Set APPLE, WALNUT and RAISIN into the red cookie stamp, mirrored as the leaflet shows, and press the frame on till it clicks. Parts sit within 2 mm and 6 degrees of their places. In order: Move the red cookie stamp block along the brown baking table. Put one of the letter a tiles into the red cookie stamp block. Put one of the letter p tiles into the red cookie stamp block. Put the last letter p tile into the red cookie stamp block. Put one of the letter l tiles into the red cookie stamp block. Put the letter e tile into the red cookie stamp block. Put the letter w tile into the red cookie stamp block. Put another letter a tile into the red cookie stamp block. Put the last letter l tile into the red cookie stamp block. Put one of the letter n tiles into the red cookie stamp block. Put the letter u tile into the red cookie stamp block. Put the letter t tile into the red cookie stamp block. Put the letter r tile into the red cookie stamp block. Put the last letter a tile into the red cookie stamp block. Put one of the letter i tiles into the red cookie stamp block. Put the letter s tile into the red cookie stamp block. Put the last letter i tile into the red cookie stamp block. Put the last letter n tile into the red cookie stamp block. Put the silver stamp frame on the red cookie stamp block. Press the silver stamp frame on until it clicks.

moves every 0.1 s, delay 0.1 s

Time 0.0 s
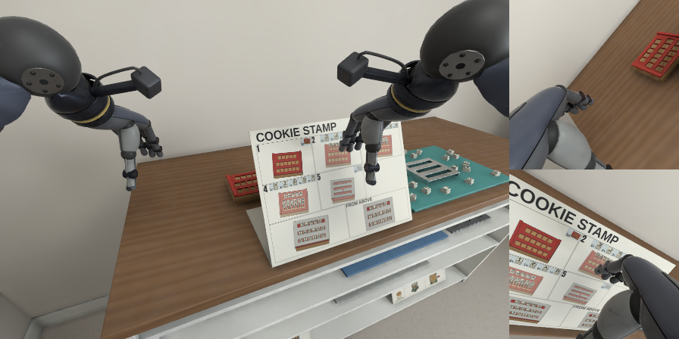C532 R550550342500600500498500600096t515488623i521606624m504606625r487607622l472604602e619534290 L448553343500600500502500400096t515512623i521394624m504394625r487393622l472396602e382540286 E499533

hold
R500498500 L500499500
R500495500e500495500 L500495500e500495500
R500490500e500490500 L500490500e500489500
R500486499e500485500 L500485499e500485500
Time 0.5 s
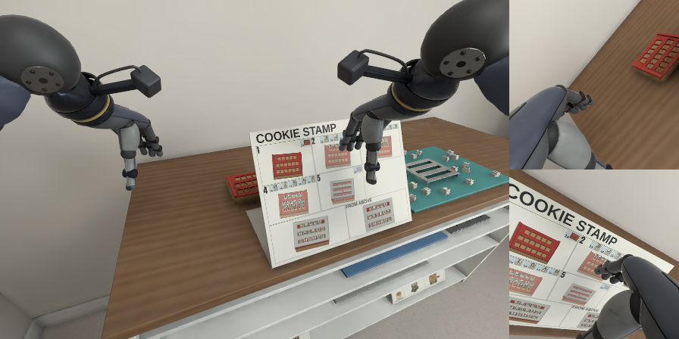C532 R550549343500600500498500600096t515488623i521606624m504606625r487607622l472604602e619534290 L448553343500600500502500400096t515512623i521394624m504394625r487393622l472396602e382540286 E499533

R500482499e500482500 L500481499e500482500
R500477500e499479500 L500478500e501479500
R500476500e499479501 L500477500e501479501
R500478500e499479501 L500477500e501479501
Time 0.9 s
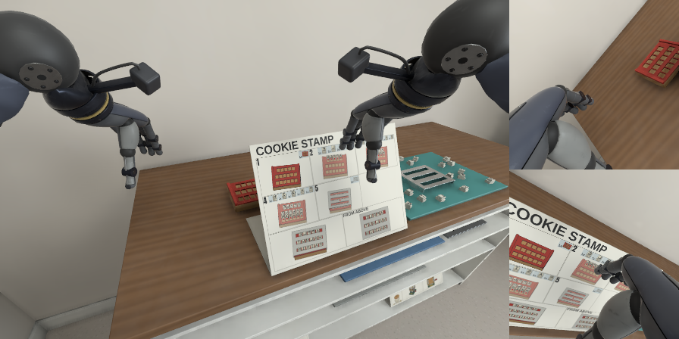C532 R549548343500600500498500600096t515488623i521606624m504606625r487607622l472604602e619534290 L448552343500600500502500400096t515512623i521394624m504394625r487393622l472396602e382540286 E499533

R500478500e500479500 L500478500e500479500
R500479500e500479500 L500479500e500480500
R500479500e500479500 L500479500e500480500
R500481500e500480500 L500481500e500480500
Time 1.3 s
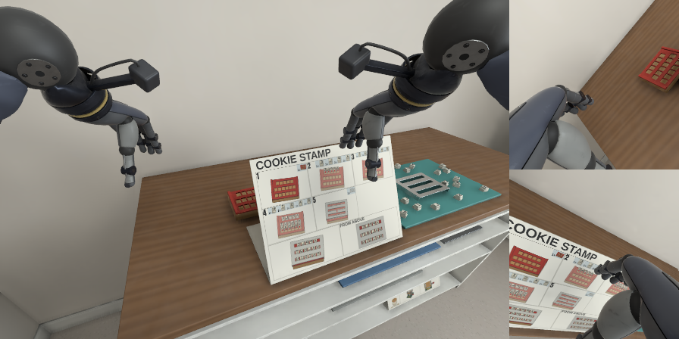C532 R549548343500600500498500600096t515488623i521606624m504606625r487607622l472604602e618534290 L448552343500600500502500400096t515512623i521394624m504394625r487393622l472396602e382540287 E499533

R500481499e500481500 L500481500e500480500
R500481499e500481500 L500481500e500480500
R500480500e500480500 L500479499e500480500
R500480500e500480500 L500480499e500480500
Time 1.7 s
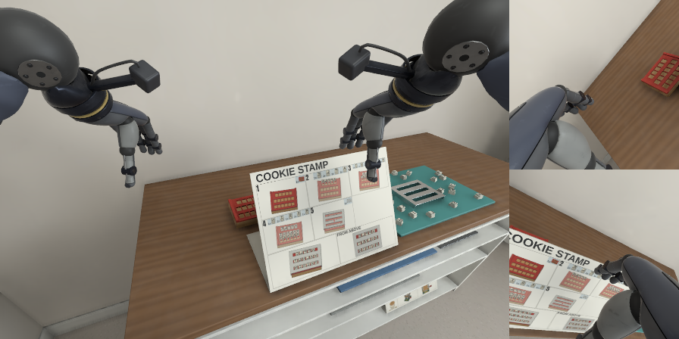C532 R549548342500600500498500600096t515488623i521606624m504606625r487607622l472604602e618534290 L448552343500600500502500400096t515512623i521394624m504394625r487393622l472396602e382540287 E499533

R500480500e500480500 L500480500e500480500
R500479500e500480500 L500480500e500480500
R500481500e500480500 L500481500e500480500
R500480500e500479500 L500479500e500479500
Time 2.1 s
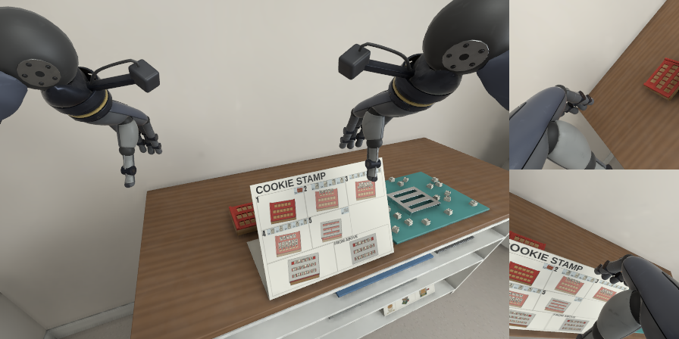C532 R549548342500600500498500600096t515488623i521606624m504606625r487607622l472604602e618534290 L448552343500600500502500400096t515512623i521394624m504394625r487393622l472396602e382540287 E499533

R500479500e500479500 L500479500e500479500
R500479499e500479500 L501479499e500479500
R500478499e500479500 L500479499e500479500
R501479500e500479500 L500479500e500479500
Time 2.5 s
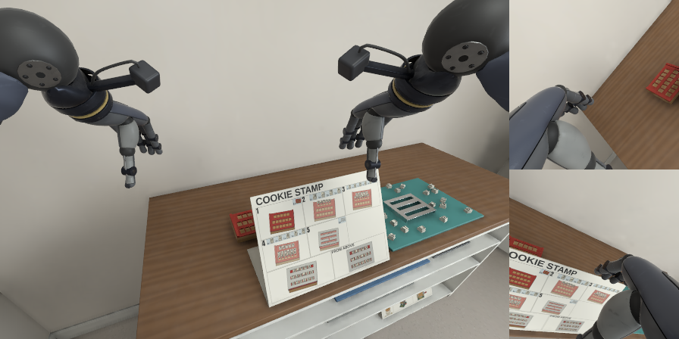C532 R549548342500600500498500600096t515488623i521606624m504606625r487607622l472604602e618534290 L448552343500600500502500400096t515512623i521394624m504394625r487393622l472396602e382540287 E499533

R500480500e500479500 L500479500e500479500
R500481500e500480500 L500481500e500480500
R500483500e501481499 L500484500e499482499
R500488500e502485499 L500488500e499485499
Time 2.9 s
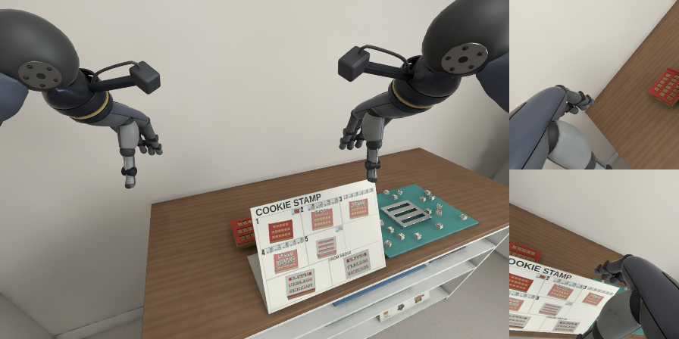C532 R549548342500600500498500600096t515488623i521606624m504606625r487607622l472604602e618534290 L448552343500600500502500400096t515512623i521394624m504394625r487393622l472396602e382540287 E499533

R500493500e501491500 L500493500e499491499
hold
L500499500
hold
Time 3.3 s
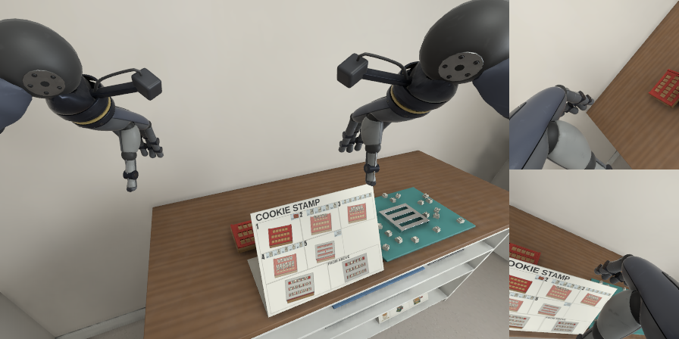C532 R550550343500600500498500600096t515488623i521606624m504606625r487607622l472604602e619534290 L448554343500600500502500400096t515512623i521394624m504394625r487393622l472396602e382540286 E499533

hold
hold
B500500499
B500500493
B500500484
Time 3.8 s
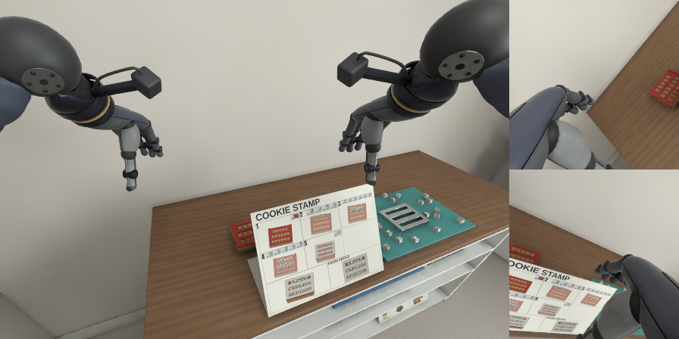C532 R550550343500600500498500600096t515488623i521606624m504606625r487607622l472604602e619534290 L448553343500600500502500400096t515512623i521394624m504394625r487393622l472396602e382540286 E499533

B500500473
R502500499 B500500464
R503500499 B500500455
L502500500 B500500447
